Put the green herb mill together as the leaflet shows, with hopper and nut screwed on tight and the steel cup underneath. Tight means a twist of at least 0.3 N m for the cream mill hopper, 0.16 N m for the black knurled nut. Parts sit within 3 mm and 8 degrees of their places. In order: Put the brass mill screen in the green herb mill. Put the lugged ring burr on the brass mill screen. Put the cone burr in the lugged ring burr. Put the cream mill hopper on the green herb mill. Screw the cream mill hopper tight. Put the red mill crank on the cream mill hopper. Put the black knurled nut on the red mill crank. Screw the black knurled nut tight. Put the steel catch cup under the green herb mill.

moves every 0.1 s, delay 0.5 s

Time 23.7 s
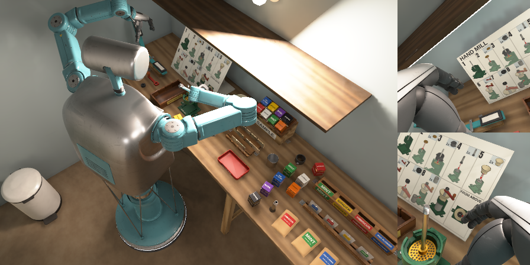C554 R501784513470591530566497575077t515503625i523594626m507596626e547719430 L431718560500600500445500417096t515512623i521394624m504394625e347689532

R553493471493511496500t500499500m500498500e505483471
R552490469492513496500i500501500m500499500e503484472
R552488468491514496500t500504500i500497500m500497500
R552488467491514495500t500501499i500499500m500499500
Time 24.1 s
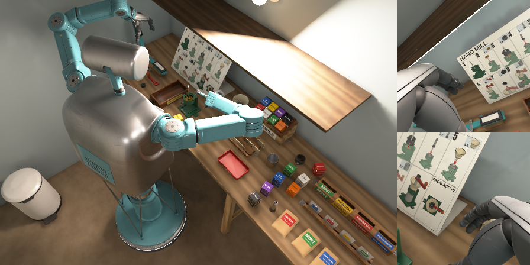C554 R524789507472592528569499572068t515506625i524588626m507589626e551718415 L432718560500600500445500417096t515512623i521394624m504394625e347689532

R552488467491513495500t500501500m500497500
R551488469491513496500t500499500m499500500e499492479
R547489471492512496500m500501500e498492485
R542490474493511496500m500501500
